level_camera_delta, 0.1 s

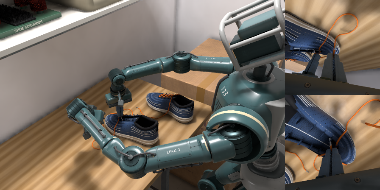R -130 820 1019, -1 100 6, -91 1 -42, 2. L -210 775 908, 21 80 57, -97 10 22, 2. Base. Camera 919, -2 57 82, 100 3 0

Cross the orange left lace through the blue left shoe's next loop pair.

R501500500505505501498 L500500500500500500498 B500500500
